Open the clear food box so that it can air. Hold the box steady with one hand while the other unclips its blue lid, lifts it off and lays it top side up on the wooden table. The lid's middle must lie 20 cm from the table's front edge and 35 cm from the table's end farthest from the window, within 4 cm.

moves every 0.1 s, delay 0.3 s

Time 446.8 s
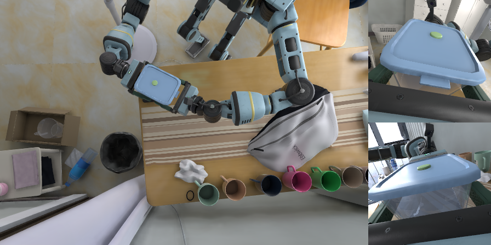C582 R475740322590494456456500410110e447765417 L479743320414522545546500589102e602722311

R500500500500500499460
R500499500500500499460
R500500500500500500460 L500500500
R500500500500500500490
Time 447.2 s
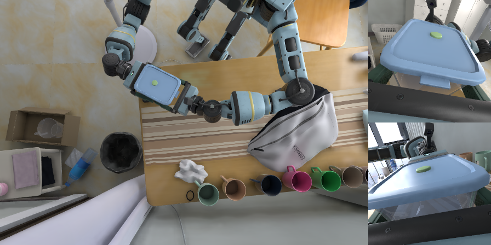C582 R477740321589494456456500410110e449765416 L479743320414522545546500589102e602722311

R500500500500500500490
R500499500500500500490
hold
hold
R500500500
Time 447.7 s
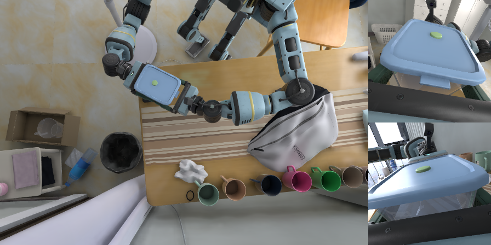C582 R477740321589494456456500410103e449765416 L479743320414522545546500589102e602722311

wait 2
L500501500500500500510
hold
L500500500
hold
L506499497500500499500
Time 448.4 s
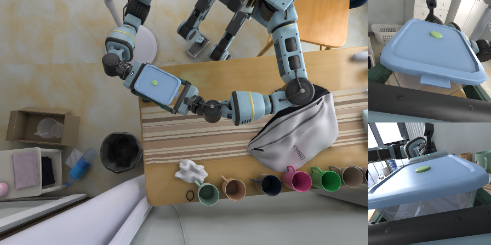C582 R477740321589494456456500410103e449765416 L479743320414522545546500589110e602722311

L516499492
L527498486499500498500
L535498481
L534495482497500496460
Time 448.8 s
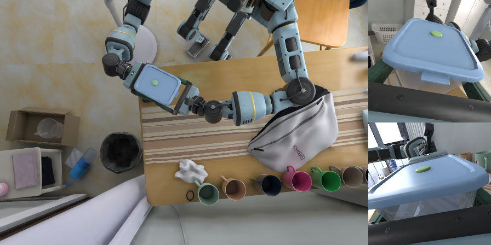C582 R477740321589494456456500410103e449765416 L481743320414523545546500589110e603722311

L525493487495500491460
L515489492493500486460
L509488495492500484460
L506488496492500484472
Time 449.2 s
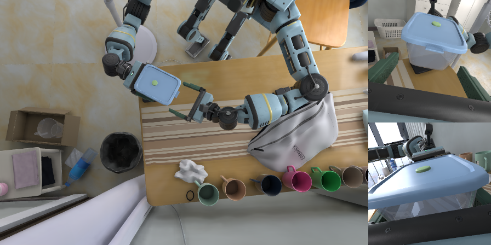C582 R477740321589494456456500410103e449765416 L495741312415529544546500589102e613720314

L505488497492500483500
L504488498491500483500
L502488499491500484500
L500489500491500484500e483473499
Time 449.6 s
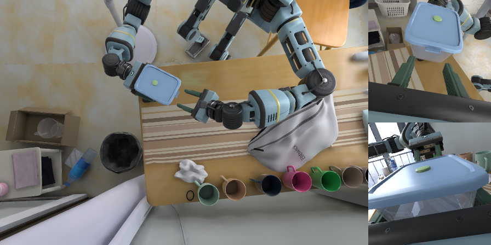C582 R477740321589494456456500410103e449765416 L499736310424552539546500589052e614710314

L498489501491500483500
L497489502491500483500
L496490503491500484500
L497490502492500484500
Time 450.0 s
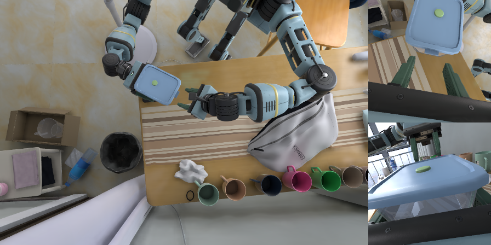C582 R477740321589494456456500410103e449765416 L500731310440574531546500589052e608699313

L497490502492500484500e472481502
L497491501493500487500e476489501
L498494501495500491500e482493501
L499497501497500494500e487498500
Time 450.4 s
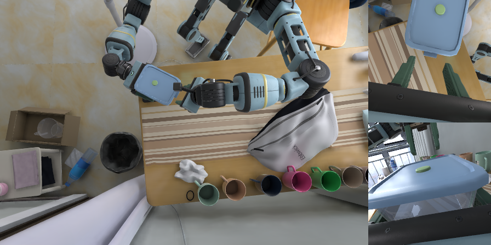C582 R477740321589494456456500410103e449765416 L499727310461590521546500589052e597689313

hold
hold
hold
L500509501
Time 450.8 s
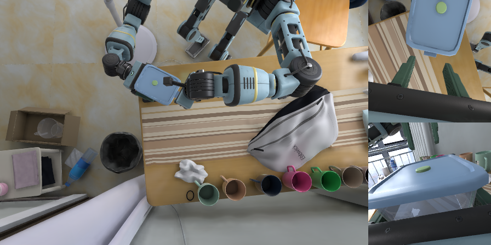C582 R477740321589494456456500410103e449765416 L498724311473595514546500589052e589685314

L499519501500501500500
L497520501
L497516502
L496513503
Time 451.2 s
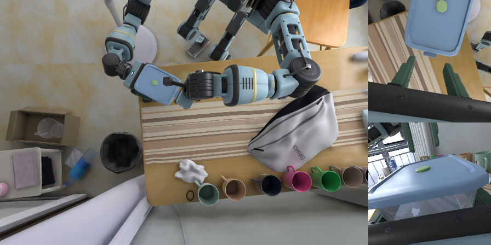C582 R477740321589494456456500410103e449765416 L498727311473595514546500589052e588686313

L497511502
L498506501
hold
hold
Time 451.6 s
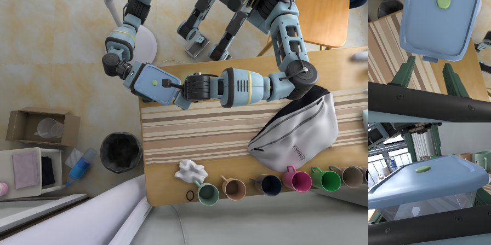C582 R477740321589494456456500410103e449765416 L496734312473595514547500588052e588689312

L500500500500500501460
L500500500500500501460
L500500500500500500460
L500500500500500500467
hold
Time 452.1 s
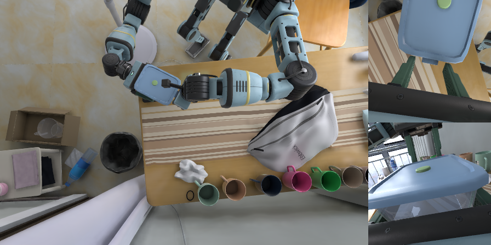C582 R477740321589494456456500410103e449765416 L496735312472595514547500588048e588690312

hold
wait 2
L500498501499500497500
L499497501498500495500
L499496500498500494500
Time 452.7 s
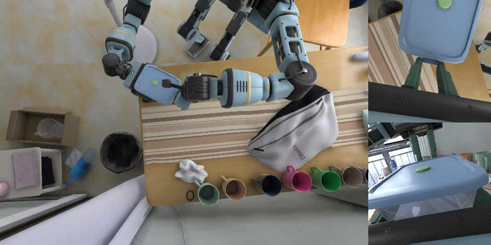C582 R477740321590494456456500410103e449765416 L496735312472595514547500588027e588690312

L500495500497500494500e488488504
L500493500497500494500
L500492501497500494500
L500491500499500498500
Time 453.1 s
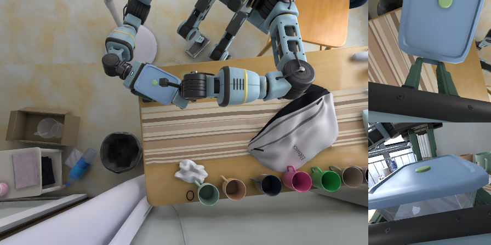C582 R477740321589492456456500410103e449765416 L496734312477597512546500589027e585688313

L501488500501500503500
L501487500502500505500
L500488500502500504500
L499492500
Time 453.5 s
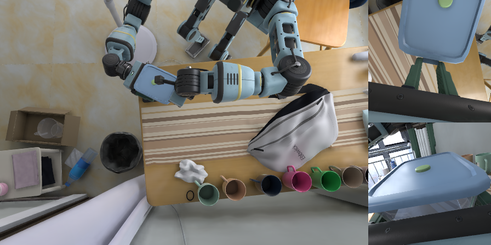C582 R477740321589493456456500410103e449765416 L495731312484598509546499589027e581684314

L500497500501500501500
L500500500
hold
hold
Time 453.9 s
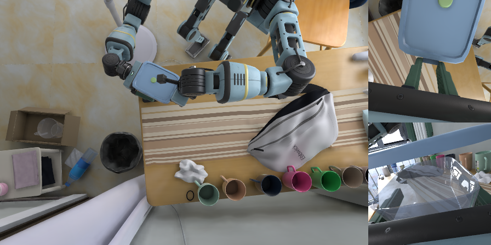C582 R477740321589494456456500410103e449765416 L496726312479597511546499589027e583684314

hold
L511499494
L523498488
L534497482500499500500e529512497
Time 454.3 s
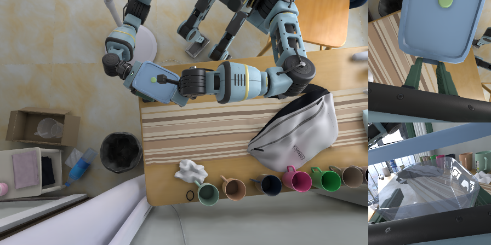C582 R477740321589494456456500410103e449765416 L496726312479597512546499589027e583684314

L541497478500498500500
L546497475500498500500
L549498476500498499500
L549505482500497499500
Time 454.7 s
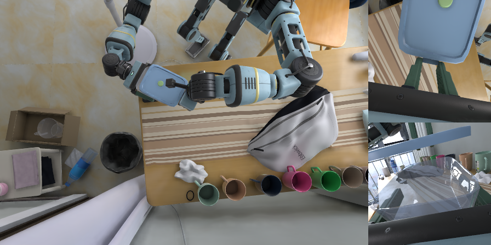C582 R477740321589494456456500410103e449765416 L504725308478597512546500589027e591687313

L548515488500497499500
L543527498500496500500
L538536506500496500500
L535540511500496499500
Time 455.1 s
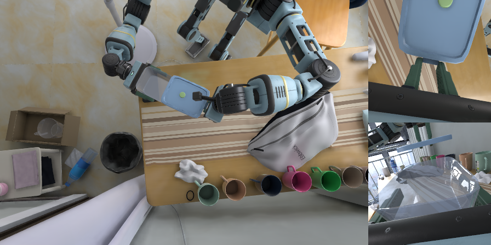C582 R477740321589494456456500410103e449765416 L525726298478597511542500591027e608692315

L534540512500496499500
L535540512500496500500
L534540512500496500500
L527539510500496500500
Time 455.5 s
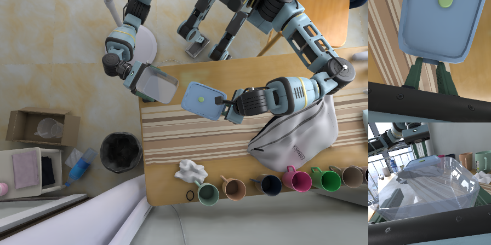C582 R477740321589494456456500410103e449765416 L542740300478597509537500593027e626702321

L520537507500497499500
L512536504
L505534502
L501529500
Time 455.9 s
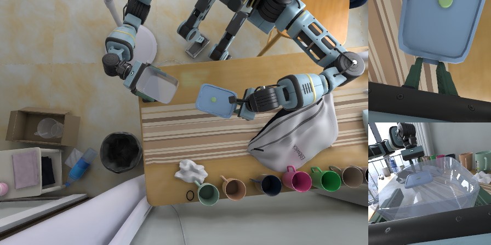C582 R477740321589494456456500410103e449765416 L556757305477597507531500595027e640711330

L500523500
L500517500
L500511500
L500506500
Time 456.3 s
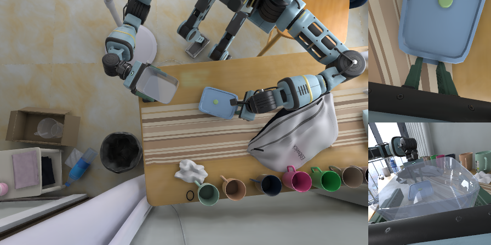C582 R477740321589494456456500410103e449765416 L560772306478597507530499595027e642714332

hold
hold
L500503500
L500501500500500500519
